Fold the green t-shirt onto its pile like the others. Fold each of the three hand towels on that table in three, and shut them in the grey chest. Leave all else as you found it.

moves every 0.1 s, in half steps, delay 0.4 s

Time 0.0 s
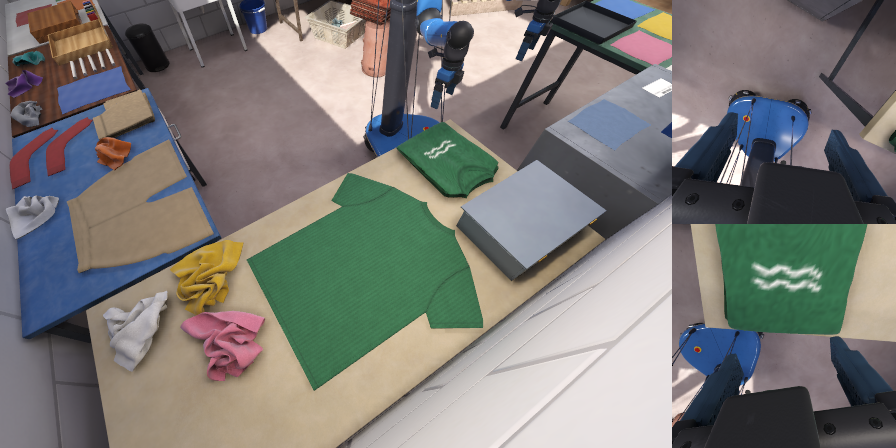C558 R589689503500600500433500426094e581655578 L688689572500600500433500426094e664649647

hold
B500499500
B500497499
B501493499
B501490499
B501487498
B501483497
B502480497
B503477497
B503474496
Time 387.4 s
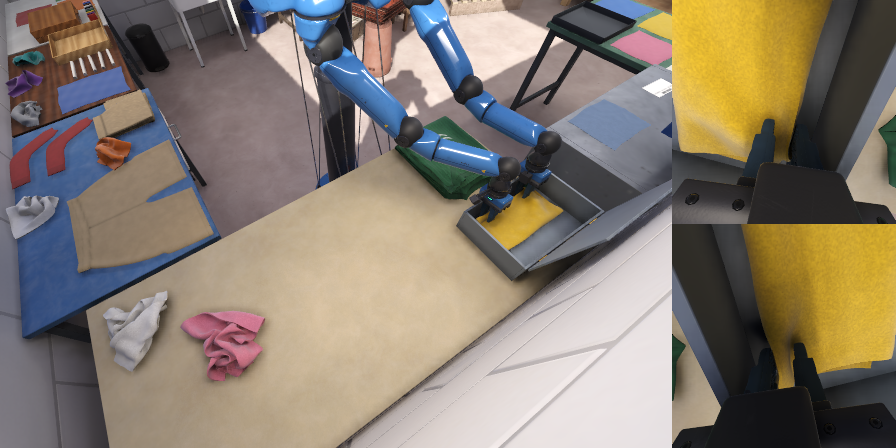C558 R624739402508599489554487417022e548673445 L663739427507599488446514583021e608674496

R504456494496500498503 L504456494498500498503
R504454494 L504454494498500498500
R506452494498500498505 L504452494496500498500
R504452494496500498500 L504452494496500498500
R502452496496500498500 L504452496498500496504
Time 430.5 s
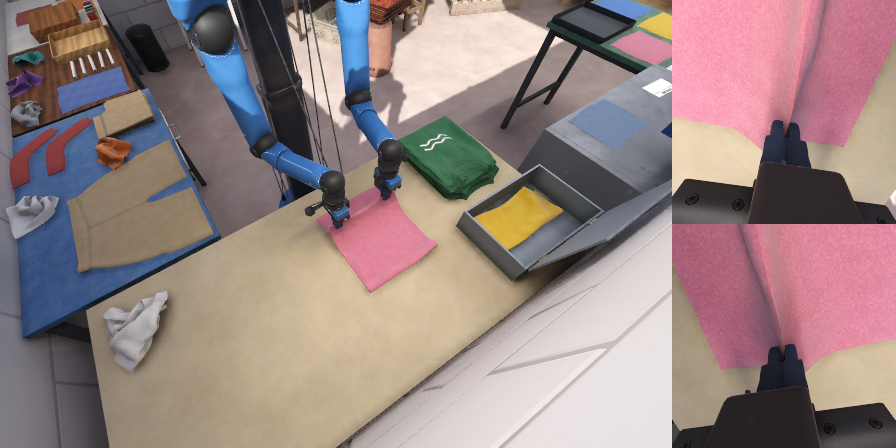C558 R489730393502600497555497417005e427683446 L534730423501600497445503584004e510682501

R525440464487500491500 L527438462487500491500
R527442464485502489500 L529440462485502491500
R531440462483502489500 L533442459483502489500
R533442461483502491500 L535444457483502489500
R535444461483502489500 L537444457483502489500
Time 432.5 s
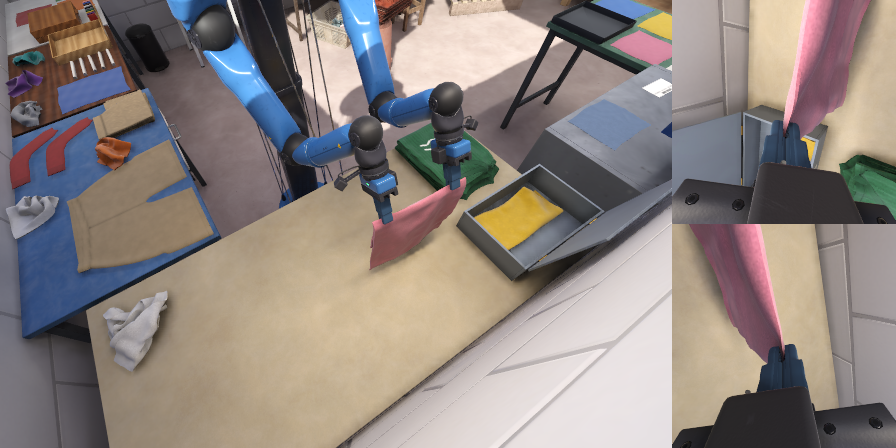C558 R526665356523587456540450423005e462663421 L574664381523587456460550577004e532662464

R541438491492504495500 L545440485492504495500
R542440493494504496500 L545442489494504496500
R534452497494504498500 L535452491494504498500
R524466498496502498500 L526466494496502498500
R512482499498502498500 L512480497
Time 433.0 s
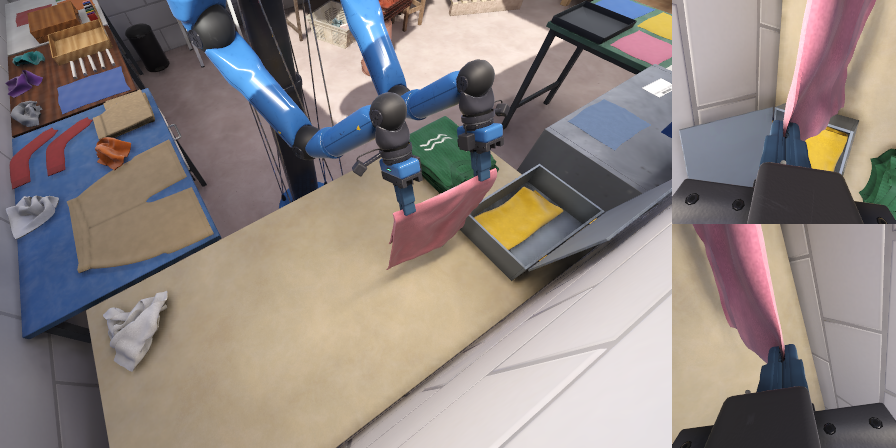C558 R536650353524583450536444425005e471655417 L585650376524583449464556575004e539655458

L502492500498500498500
hold
hold
hold
L500500500
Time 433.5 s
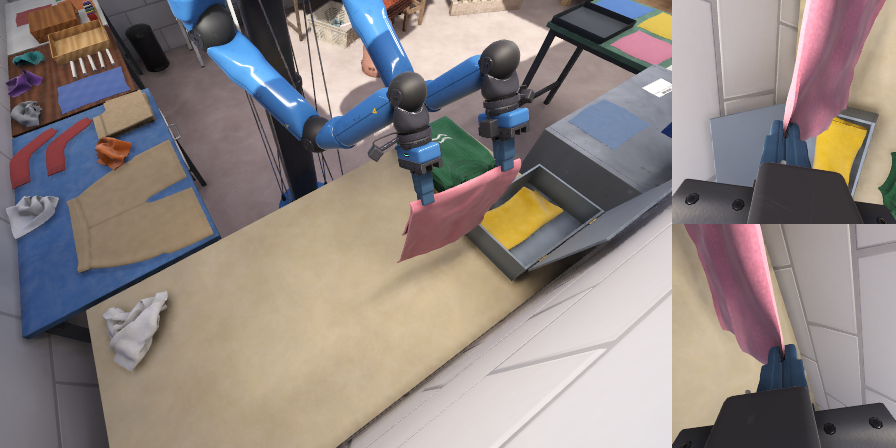C558 R543641352524581447533442426005e479646416 L592641374524581446467559574004e546647455

hold
hold
hold
B501505502
B504515506
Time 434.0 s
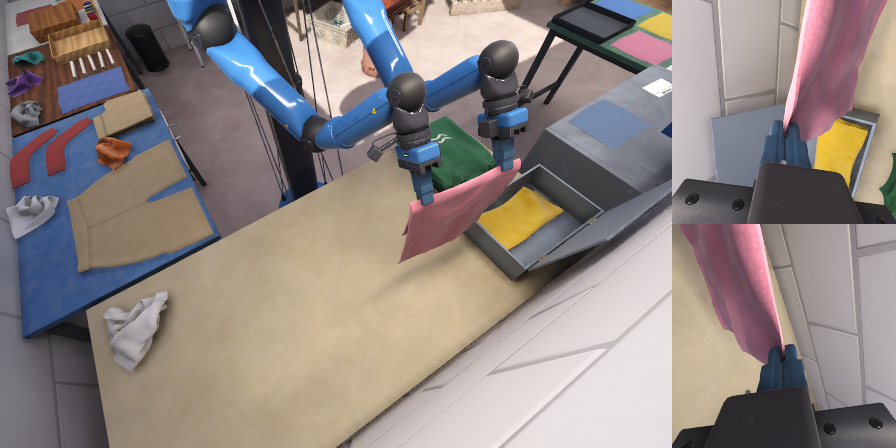C558 R543641352524581447533442426005e479646416 L592641374524581446467559574004e546647455

B507527510
B510538515
B512548519
B514555521
B515559522
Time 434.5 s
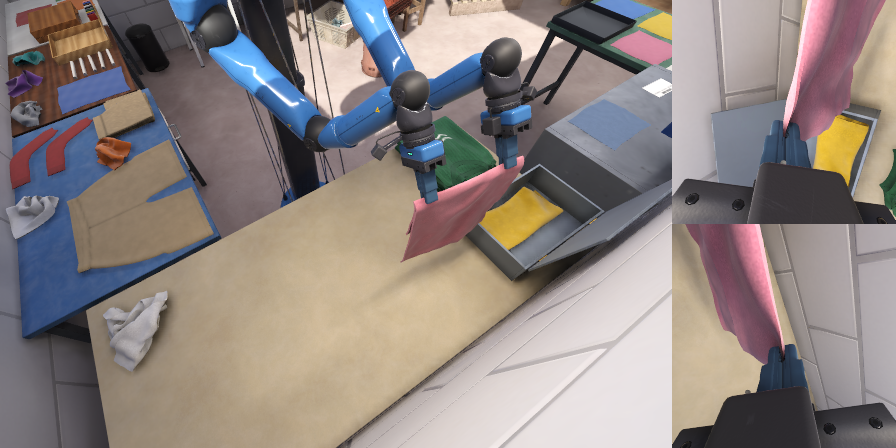C558 R549641355525581447534441426005e486646418 L598640378526581447466559573004e552647459

B515561523
L494496500500500500500 B514559523
B513555521
B512549519
B510541516
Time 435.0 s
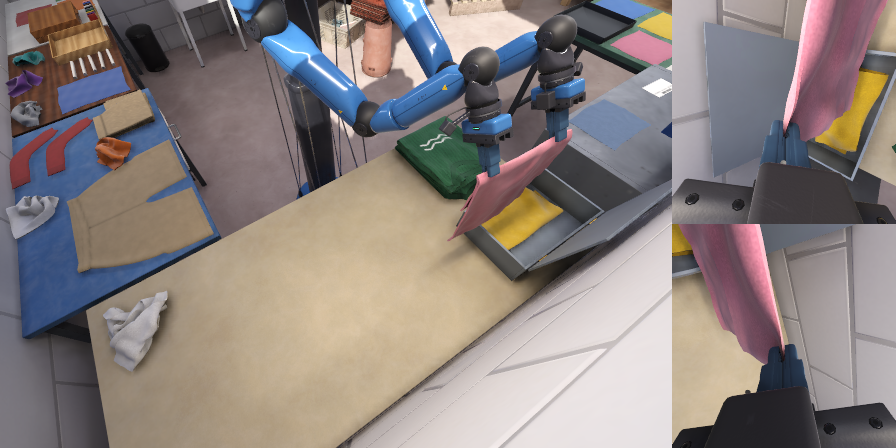C558 R593641375529581449540442429005e522646433 L640641402529581448460559570004e585647479

B507529512
B505517507
hold
hold
hold
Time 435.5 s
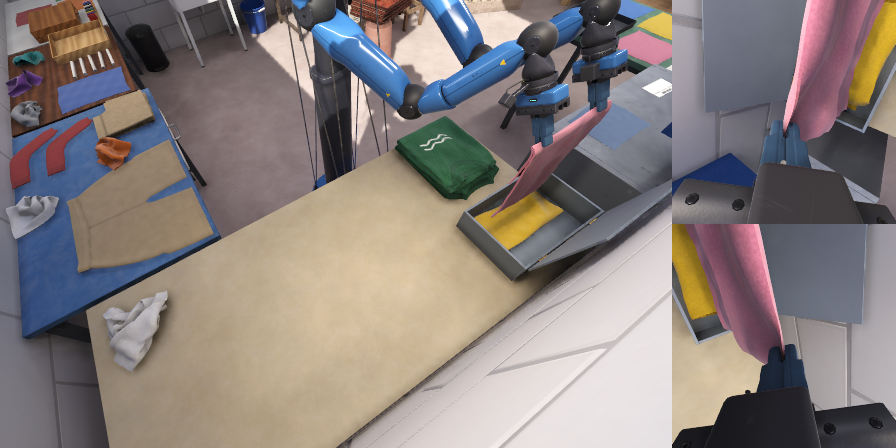C558 R625641395532581451545442432005e550646447 L670641425532581450455559567004e610647497

hold
hold
hold
hold
hold
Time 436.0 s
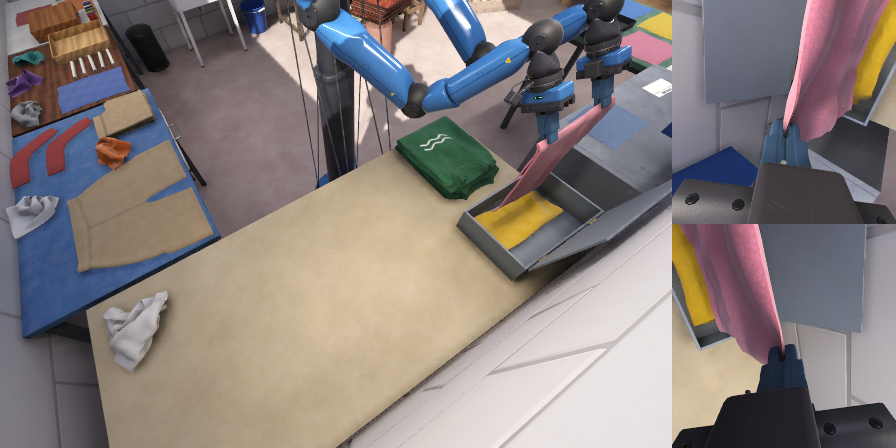C558 R625641395533581452544442432005e551646448 L669640425533581451455559567004e611647498

hold
hold
hold
hold
hold
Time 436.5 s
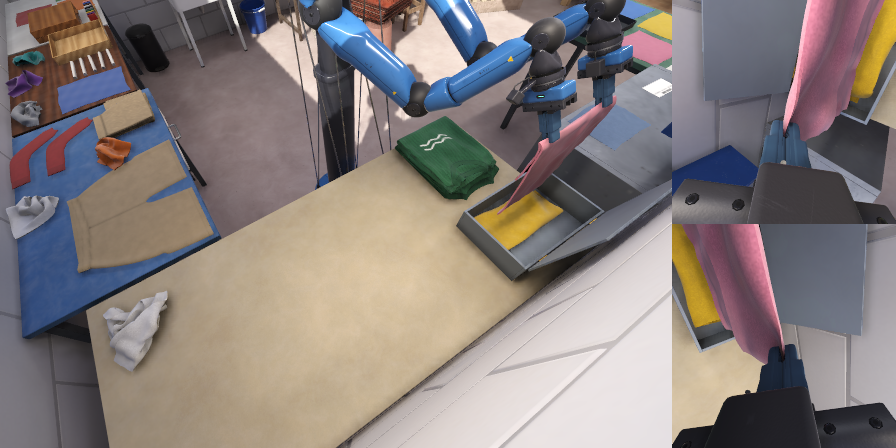C558 R626641396532581451545441432005e552646448 L671641426532581451455559567004e611647498

hold
hold
hold
hold
hold
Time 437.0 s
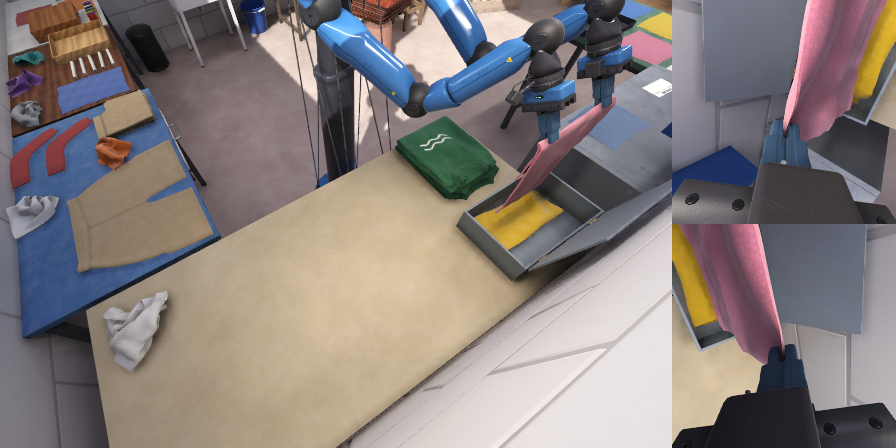C558 R626641396532581451545441432005e552646448 L671641426532581451455559567004e611647498

hold
hold
hold
hold
hold
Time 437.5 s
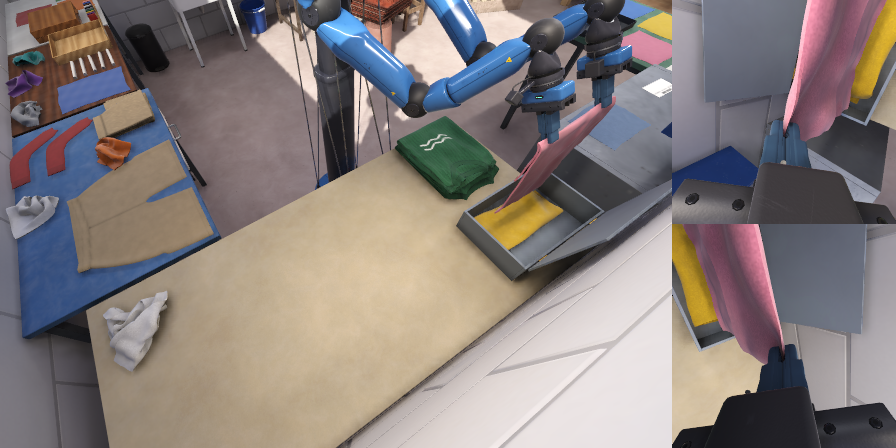C558 R626641395532581451545441432005e552646448 L670641426532581451455559567004e611647498

hold
hold
hold
hold
hold
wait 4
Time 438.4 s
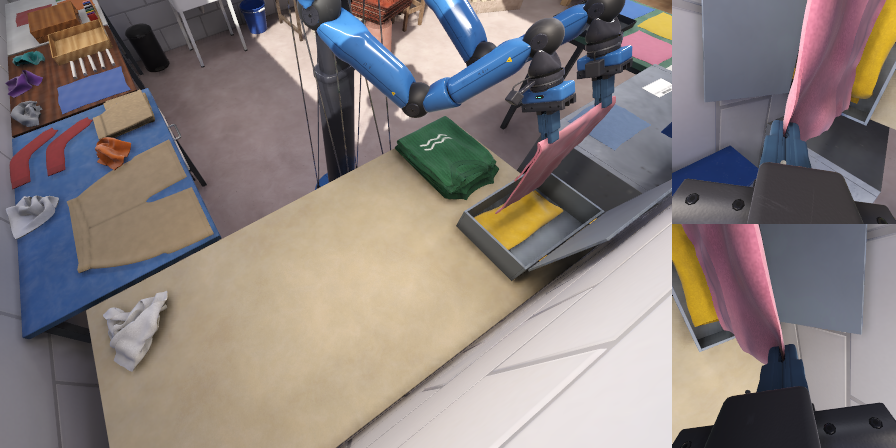C558 R626641396532581451545441432005e552646448 L671641426532581451455559567004e611647498

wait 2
R500508500e500508500 L500508500e500508500
R500522500e500524500 L500522500e500524500
R498538500e500538500 L500538500e500540500
R500548500e498546502 L500548500e498546502
R500550500e496546502 L500550500e496546504
R500542502e498542502 L500542502e498542502
R498536502e500540500 L498536502e500540500
R498536502e500540500 L498536502e500540500
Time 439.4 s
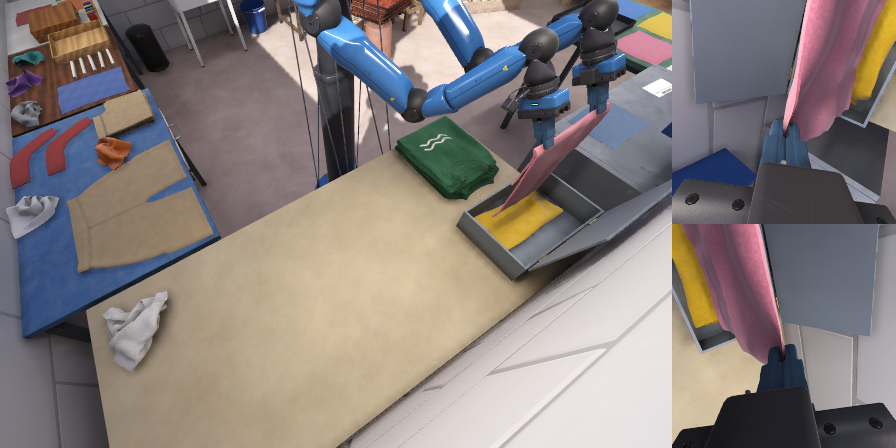C558 R626649395532581451545442432005e551654448 L671649426532581451455559567004e611655498

R500538500e500538500 L498538500e500540500
R500534500e502536500 L500534500e502536498
R500522500e506528498 L500522500e504528496
hold
hold
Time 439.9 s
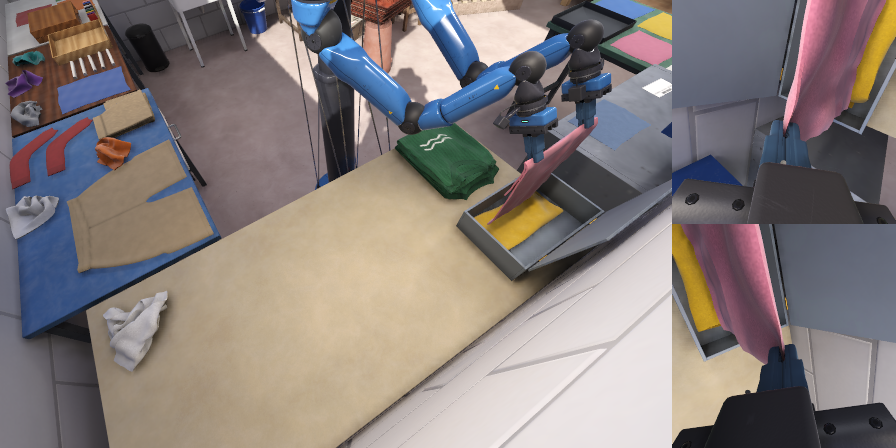C558 R626661396532581451545441432005e551665448 L670660426532581451455559567004e611666498

hold
hold
hold
R493506509 L492506507
R485512515 L487514513
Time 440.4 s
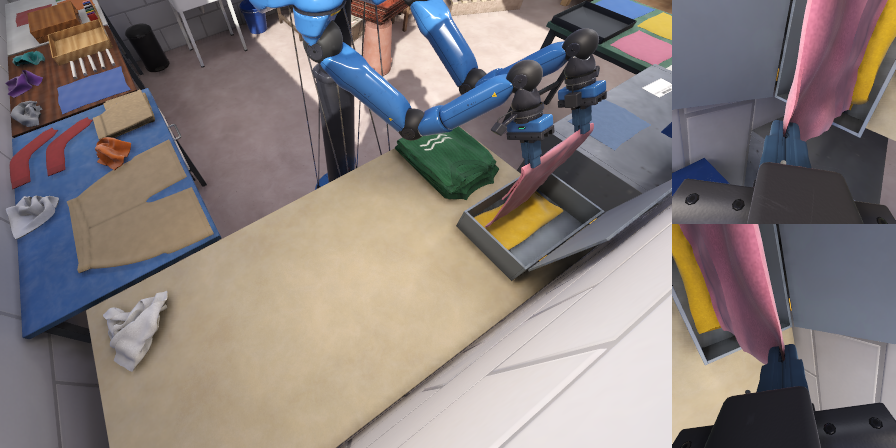C558 R626663396532581451545442432005e552668448 L671663426532581451455559567004e611670498

R485522515 L487524513
R489532511500500502500 L491532509502500502500
R498538500504500504500 L498540500506500504500
R507540489506500504500 L507540487506500504500
R514538479506500504500 L512538479504500504500
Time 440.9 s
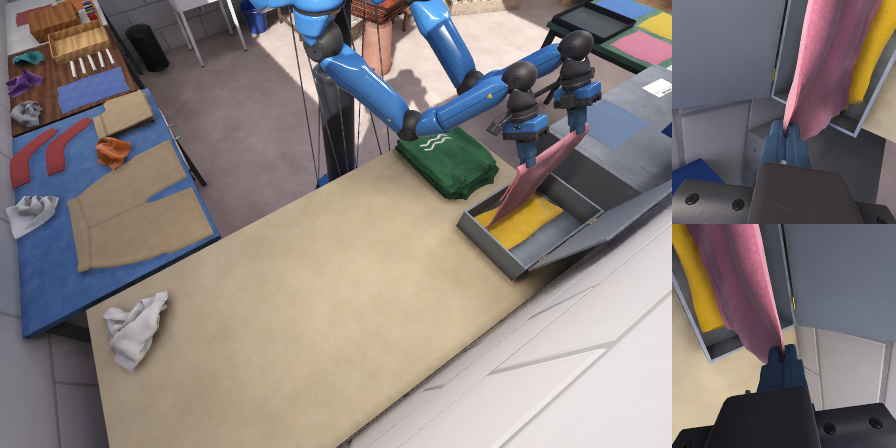C558 R624666398532581451545441432005e549672450 L669666428532581451455559567004e609673500

R516534475504498504500 L514534475504500504500
R518530473504498504500 L518530473504500502500
R518528471504500502500 L518528473504498502500
R518528471504500502500 L518528473504498504500
R518528473 L520528470
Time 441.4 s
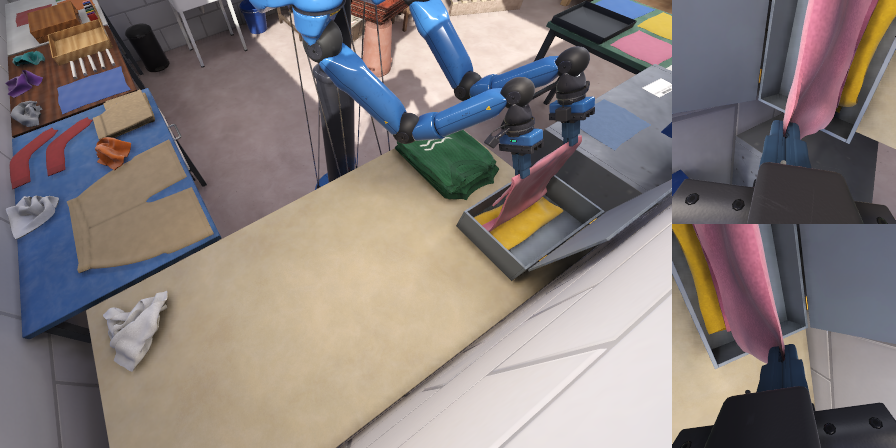C558 R626677395529584455547446430005e548672448 L671677424529584455453554570004e609673499

R520530470 L520530470
R520530472498500498500 L518528473498500498500
R518528473496500498500 L518528473496500496500
R518528473496498496500 L518528473496500496500
R518528473496498496500 L518528473496500496500
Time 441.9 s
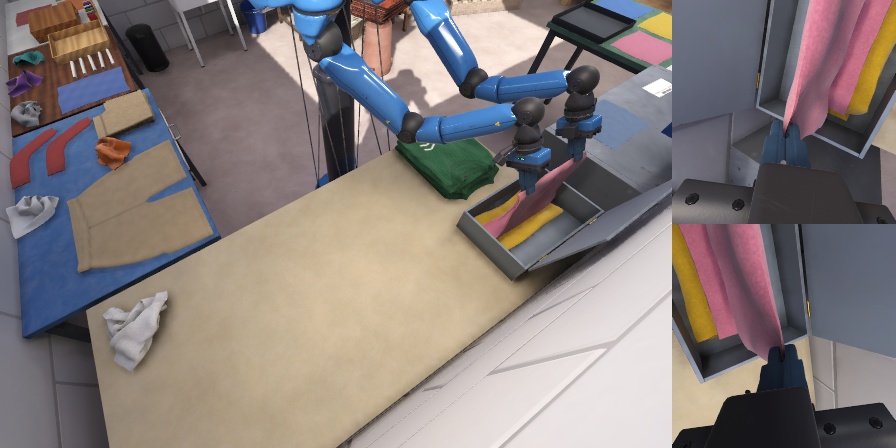C558 R631685386528586458548449428005e550668444 L676685416528586458452551572004e611667495

R518530473496500496500 L518530473496500496500
R518530473496500496500 L518530473494500496500
R516532473494500496500 L518530475
R516530475494500496500 L518532475494498496500
R516530477494500496500 L516530477494498496500
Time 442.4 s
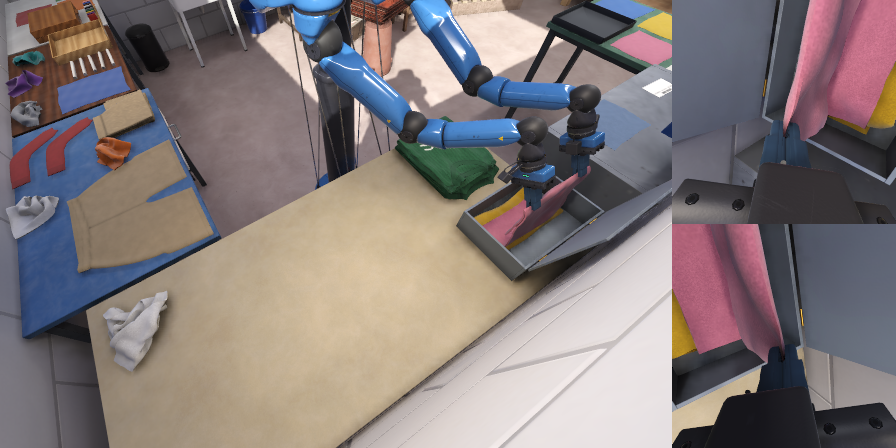C558 R637694379530584455546446430005e551665441 L681694408530584455454554570004e612663493

R513524483494500496500 L511526481494500496500
R509518487496498496500 L507516487494500496500
L504508494
hold
R498498500498500500500
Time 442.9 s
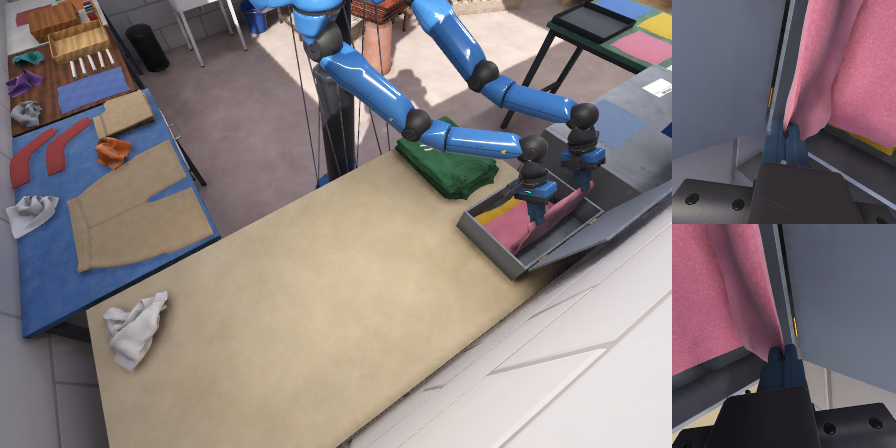C558 R641702372532581451544441433005e552662439 L686702401532581451455559567004e614658491

hold
hold
R500500502
hold
L500500502
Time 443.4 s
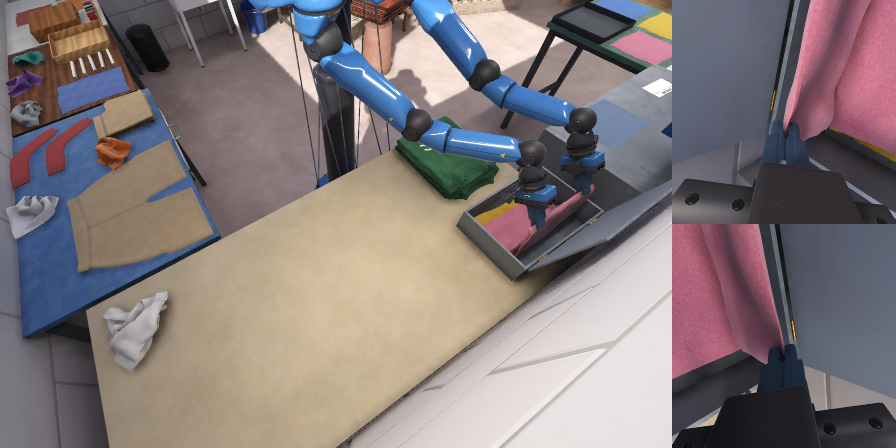C558 R641703371533580450544440434005e552662439 L686703400533580450456560566004e614657490

R502498502
L502498502
hold
hold
hold
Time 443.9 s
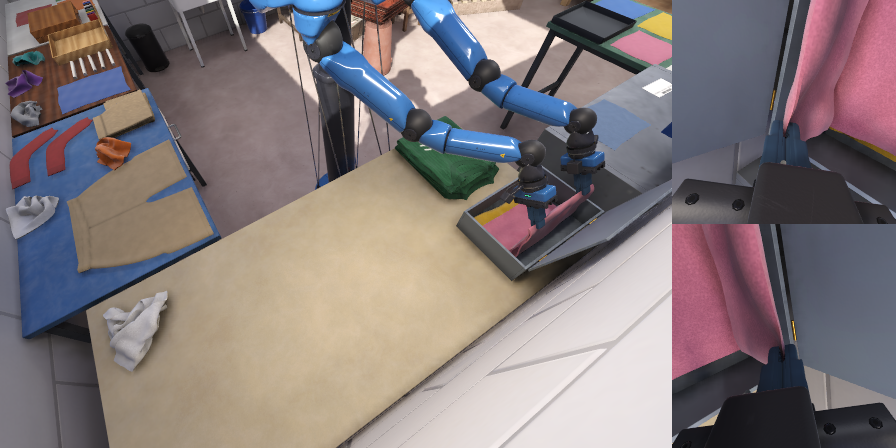C558 R642704371533580450544440434005e552662439 L686704401533580450456560566004e614657490

hold
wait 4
R496506506502500502500 L496506504502500502500
R493514511506500504500 L493514511506500504500
R489522517510500505500 L489520517508500505500
R485526519511500507500 L485526519511500507500
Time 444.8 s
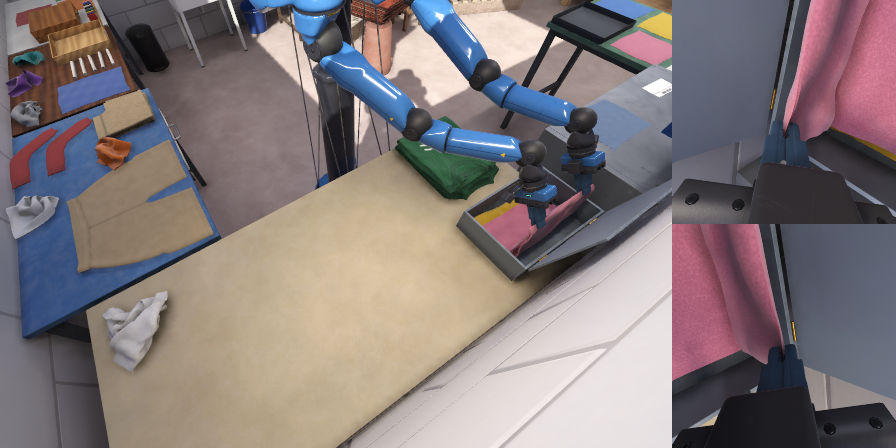C558 R642704371533580450544440434005e552661439 L687704401533580450456560566004e615657490

R484528523511500509500 L484528523513500507500
R484526523511500507500 L484528523511500507500
R486526523511500507500 L484528523511500507500
R484526523511500507500 L484526525511500507500
R484526525511500507500 L484526523511500507500
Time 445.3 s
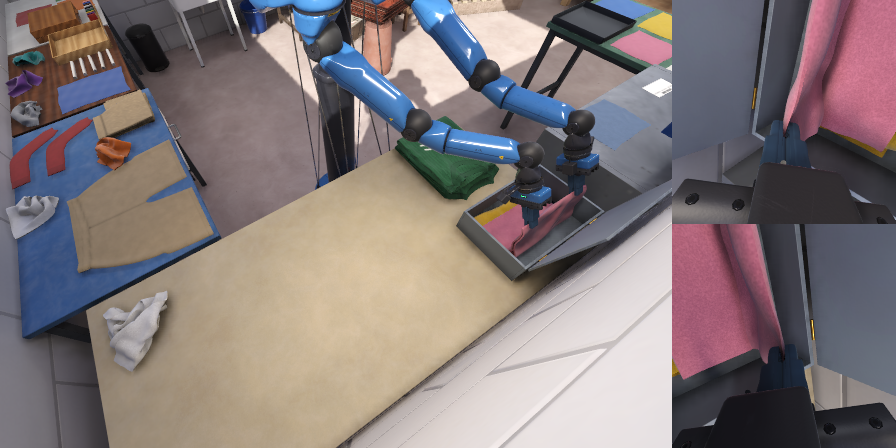C558 R639710376528586457547448429005e552662439 L684710405529586457453552571004e614658491

R484528525511498507500 L484526523511498507500
R484528523511500507500 L484528523511500507500
R484526521513500507500 L484528523511500507500
R486526523513500507500 L486526523513500507500
R486526523511500507500 L486526523511500507500
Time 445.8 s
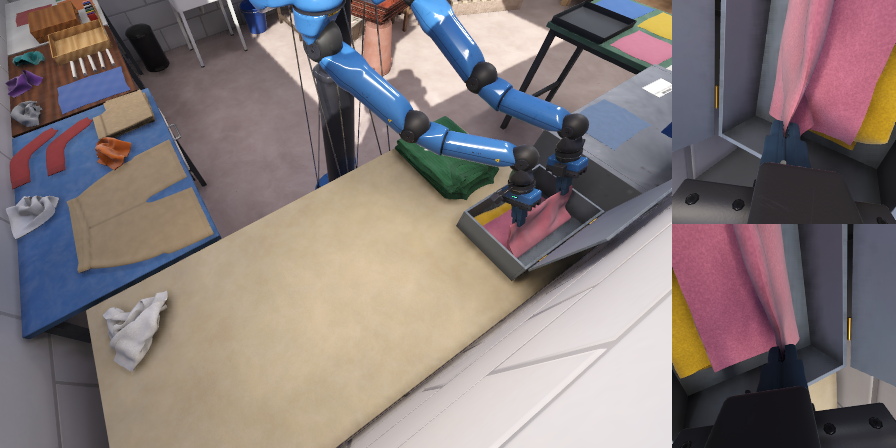C558 R635717382523591465551458424005e551665440 L679717411523591465449542576004e613661492

R487522519508500505500 L487520519509500507500
R491514513506500504500 L491514515506500506500
R494506506 L496504506
R496502502502500502500 L498502502502500500500
hold
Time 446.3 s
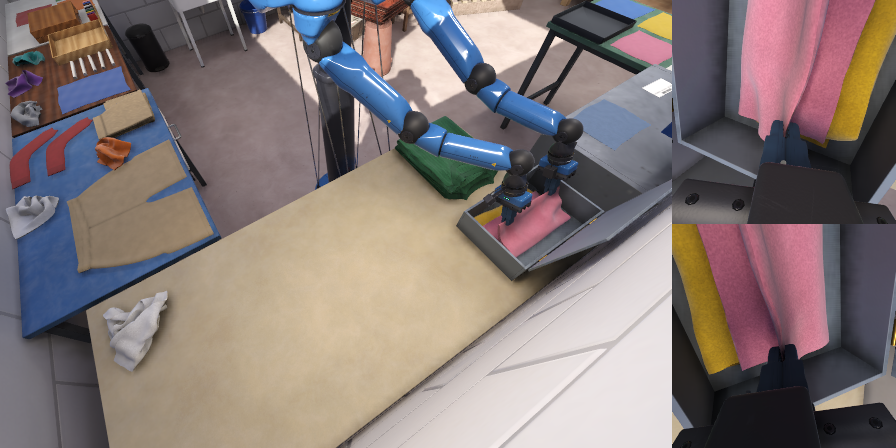C558 R631724387518595474552468421005e551665441 L676724417517595474447532579004e613662492

R500498500
hold
R500500502 L498500502
R496506506502500502500 L496506506502500502500
R493512511504500504500 L493512511504500504500
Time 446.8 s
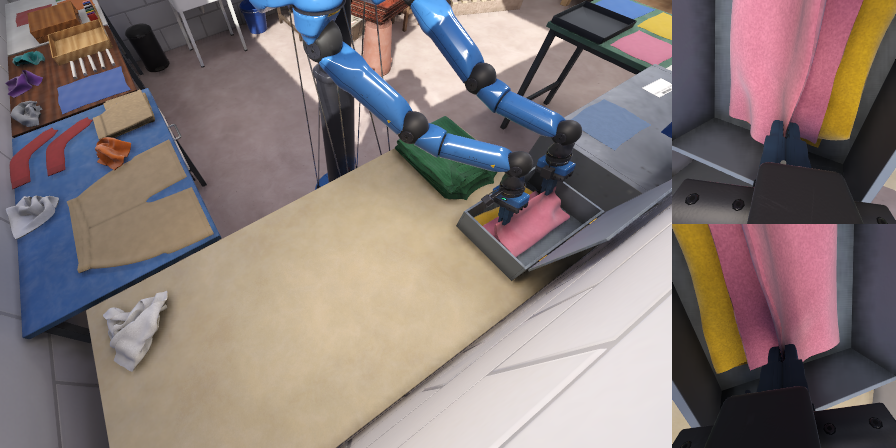C558 R630726389516596476553471420005e550665441 L675726418516596476447529580004e613661492

R489518515506500506500 L489518515506500506500
R487522517508500505500 L487524519508500505500
R487524519508500505500 L487522519510500505500
R487524519508500505500 L485522519508500505500
R486522521508500505500 L487522519506500506500
R487520519506500504500 L487522519506500506500
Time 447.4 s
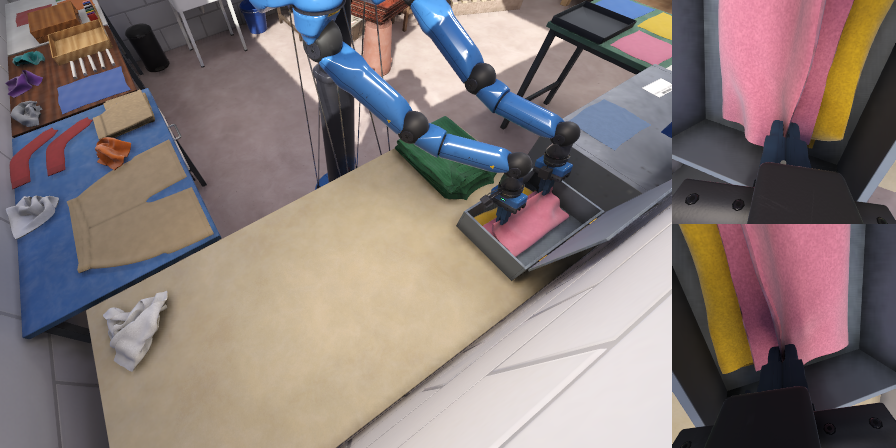C558 R629728391514597479553475419005e551665441 L674728420514597478446526581004e613662492

R489516515504500504500 L489514515506500504500
R493508509504500502510 L493510511504500502510
R496502504502500500508 L496504506502500500508
hold
hold
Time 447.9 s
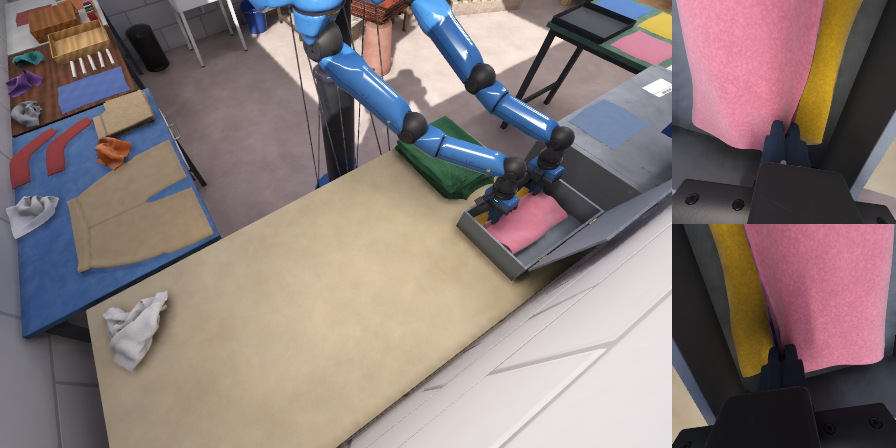C558 R625735396509599486554483418005e550667442 L670735425509599486445517582004e613663493

R500500500 L500500500
L500500500500500500497
hold
hold
hold
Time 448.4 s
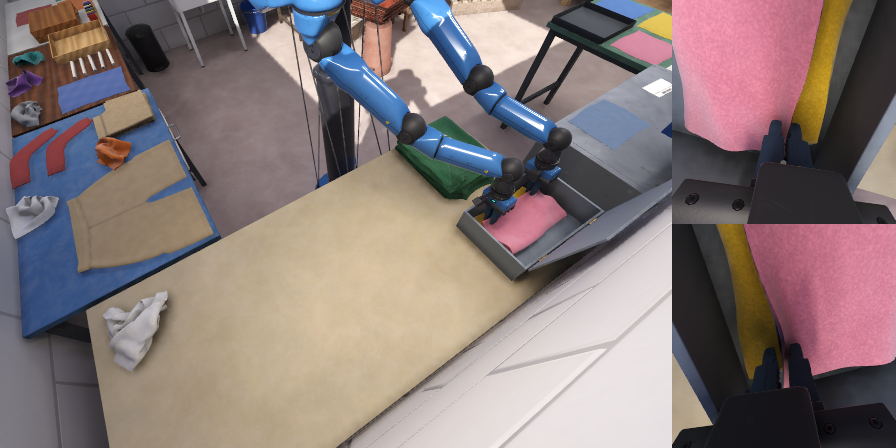C558 R625736397509599487554484418013e549668442 L669736427509599487445516582012e612663493

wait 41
R500498500500500500508 L500498500500500500509
hold
L500498500
R500498500 L500496500
R500492500 L500492500
R498482502 L498484500
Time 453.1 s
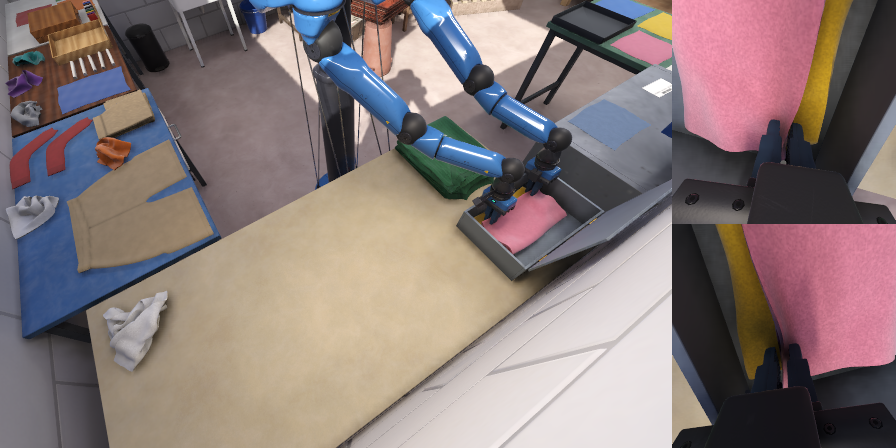C558 R625736397509599487554484418013e549667442 L669736426509599487445516582011e612663493

R498472502 L498472502
R498458502 L498456502498500500500
R498448502498500500504 L498448502498500500505
R498446502498500498500 L498448504498500498500
R498446502498500498508 L498446502498500498508
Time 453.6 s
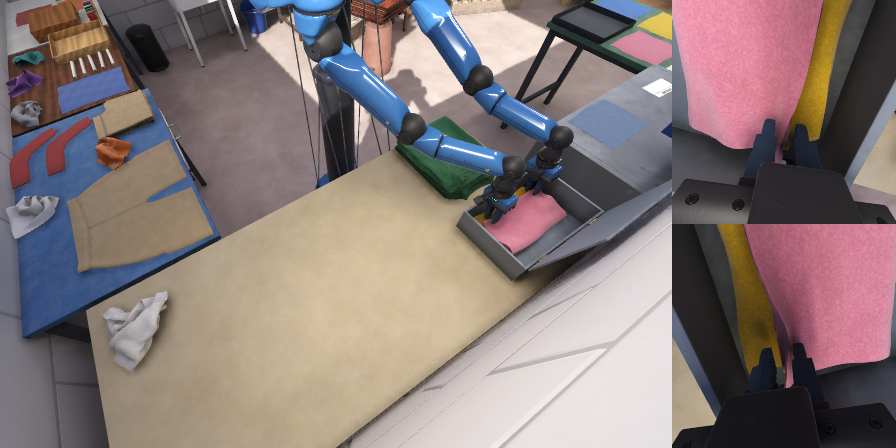C558 R625732397509599487554484418021e549668442 L669732427509599487445516582020e612665494

R498446502496500498500 L498446502496500498500
R498450502496500498506 L498450502496500498500
R498462502496500498500 L498462502498500498500
R498476502 L500474500498500498500
R498488502 L500488500
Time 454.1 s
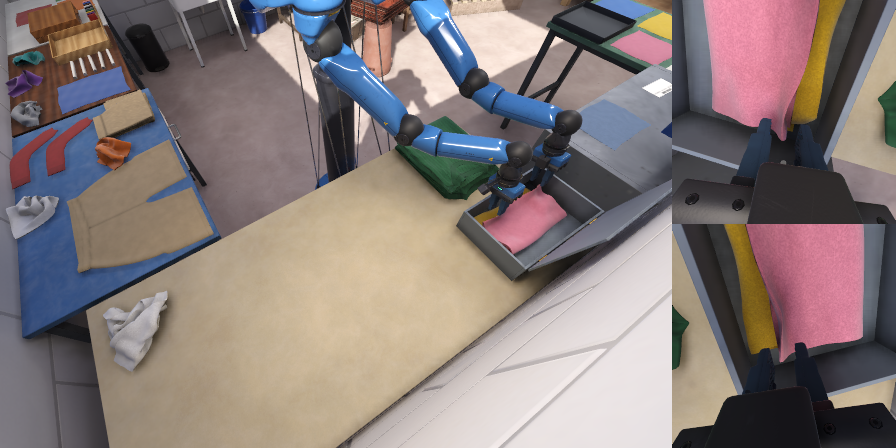C558 R624718397511598484554481418029e548670443 L669718427510598484446519582028e610669496

R500496500 L500496500500500500503
hold
hold
hold
hold
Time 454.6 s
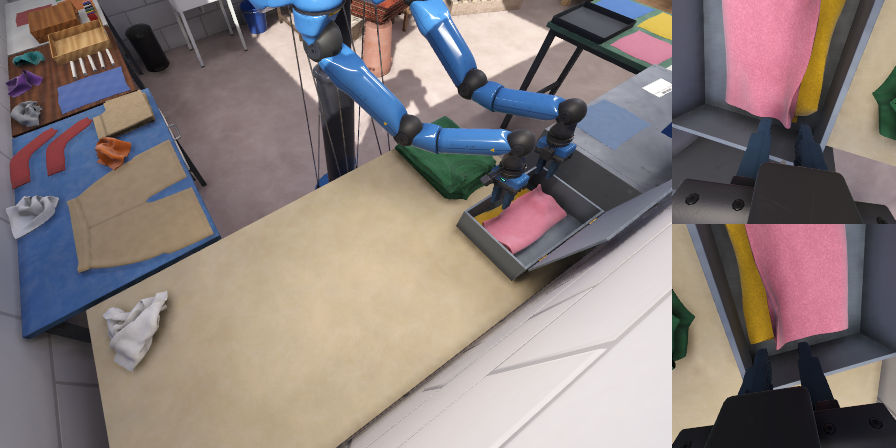C558 R624712398511598482554479419030e548671444 L669712427511598482446521581028e610669496

hold
hold
hold
R500498498
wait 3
R500510500500500500496 L500510500500500500495
R502522498502500500487 L502522498502500502486
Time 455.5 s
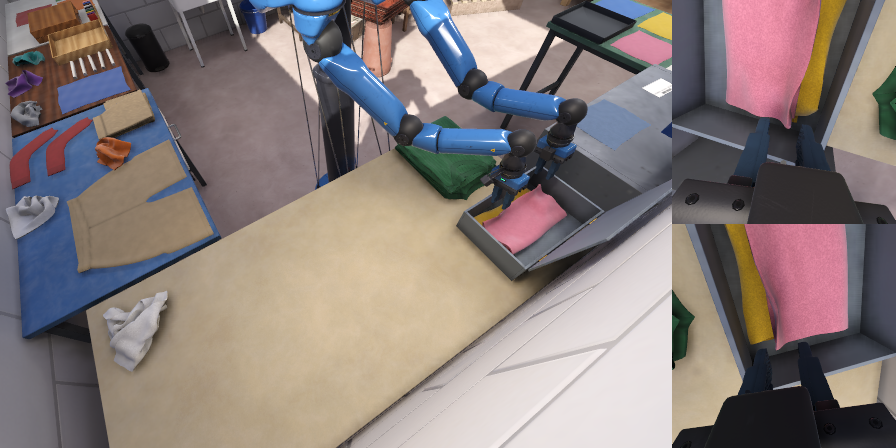C558 R624712398511598483554479419030e548670444 L669712427511598483446521582031e610669496

R504536494 L504536496
R504544494502500502483 L506544494502500502478
R504548496504500502500 L502550496
R502548498504500502491 L502548498502500502492
R500548500502500502500 L500548500504500502500
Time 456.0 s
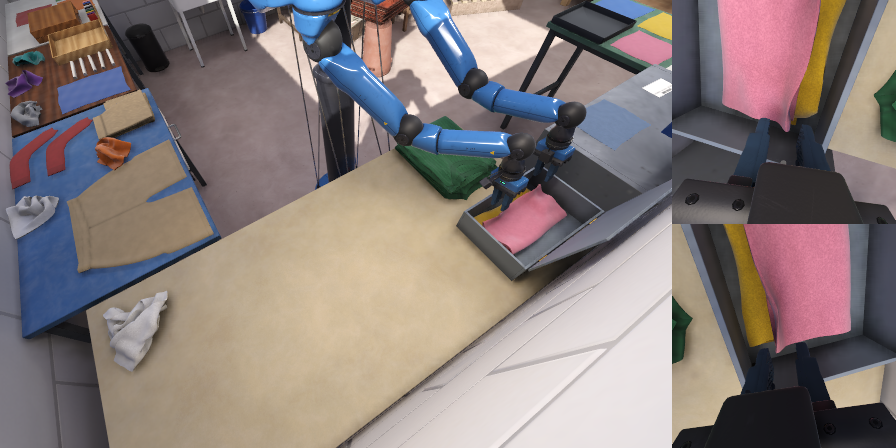C558 R625716397511598483554480418017e548670443 L669716427511598483446520582018e611668496

R498546502502500502500 L498546500
R496548504 L494548504502500500500
R494546506 L495544508
R495536508 L495534508
R493522511 L495522508
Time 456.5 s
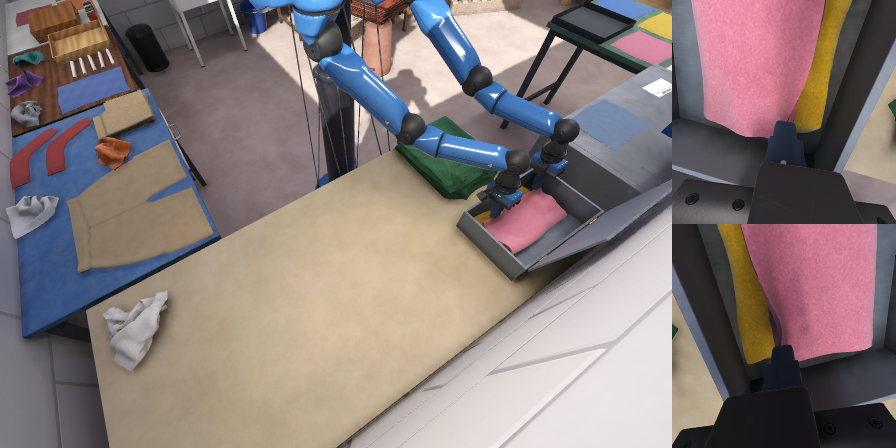C558 R625730396509599487555484418000e549668442 L670730426509599486445516582000e612664494

R494498506 L496500506
R498476502500500500510 L498476504500500500510
R500454500500500500508 L498454502500500500508
R498442500500500500517 L500442500498500500517
R500436500498500498500 L500436500
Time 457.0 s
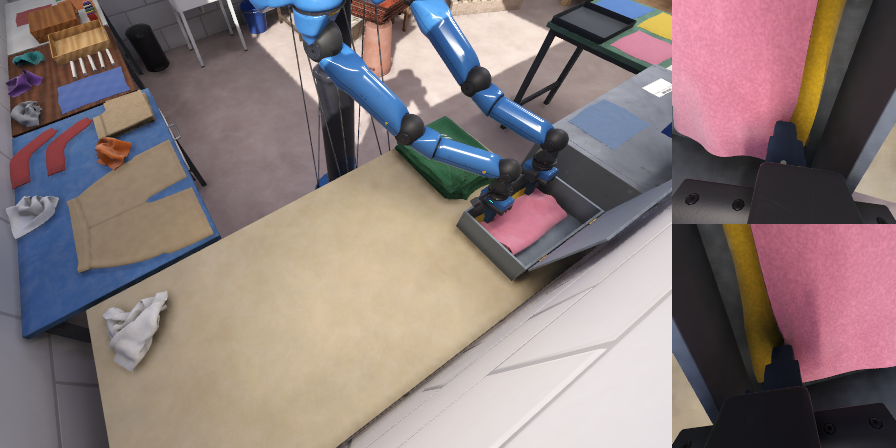C558 R624738398509599487555484418000e548670443 L668738428509599487445516582000e611667495

R500436500496500498525 L500434500498500498517
R502436500496500498500 L500434498496500498500
R502438498496500498524 L502440498496500498526
R502448496498500498500 L504450498498500498500
R502464498498500498500 L502464498498500498500
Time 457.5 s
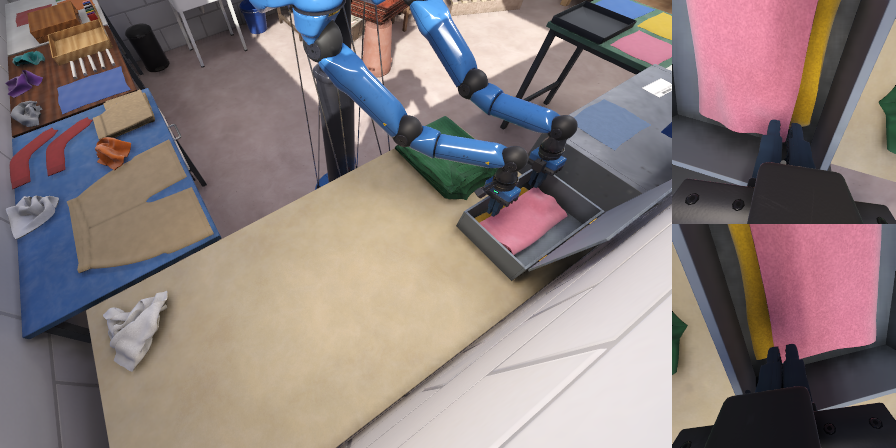C558 R624722398510598485554482418009e547671444 L668722428510598485446518582006e610669497

R502482498 L500480498
R500494500
hold
hold
R489492493500498500500 L492490501500498500500
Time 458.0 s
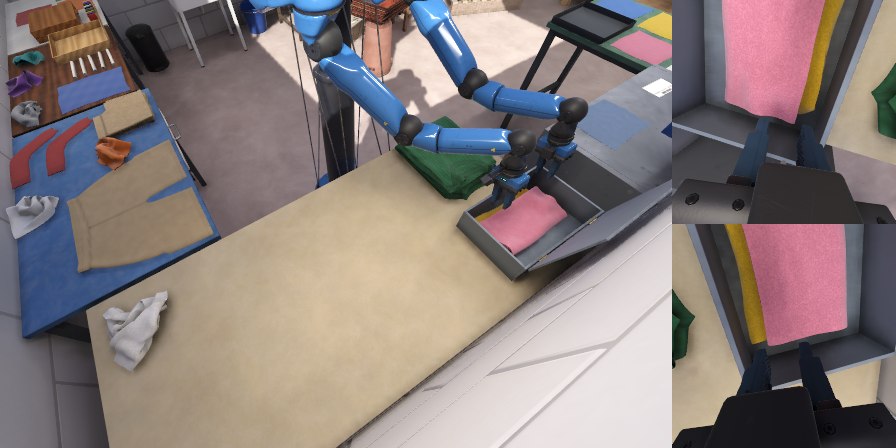C558 R624711398512598483554479419033e548671444 L669711427511598483446521582032e610669496

R477482484500494500500 L484480501500494498500
R466470473498492498500 L474470502498492498500
R457462465498490498503 L466464505498490498503
R453460461498488498500 L464460505498488498500
R453460461498488498500 L466460503500488500500
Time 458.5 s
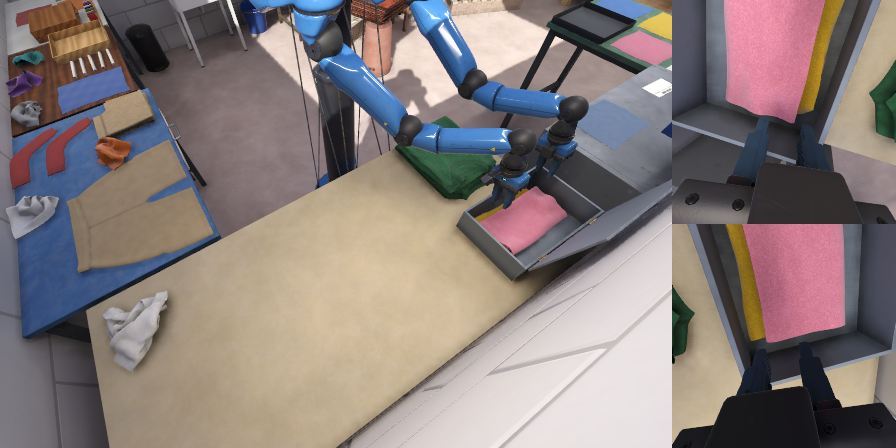C558 R622709396512598483556479420033e547671443 L667708428512598483444521580032e609670496

R453460459498488500500 L466462503500488500500
R455460461500490500500 L468462502498490500500
R464468471500492500500 L474468504498492500500
R474478480498494500500 L482476503500494500500
R487488489498496500500 L490488503500496500500
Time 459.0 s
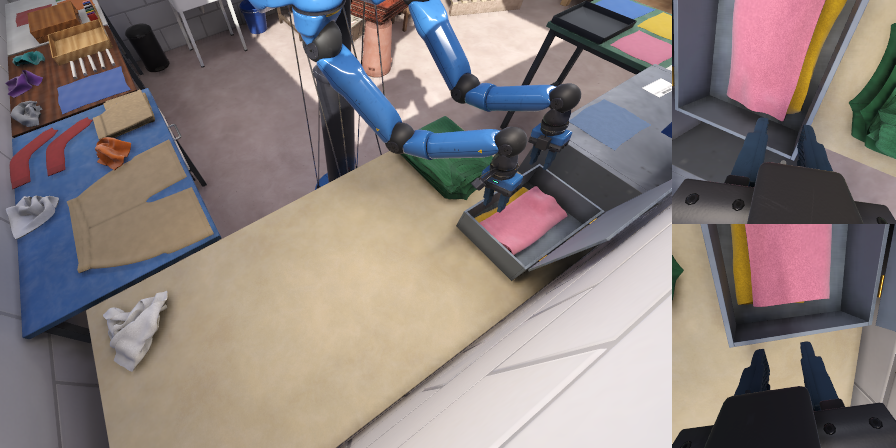C558 R609698385515597482564476427036e541674437 L658698428515597482436523573035e604674496

hold
R500498500
hold
hold
B499496493
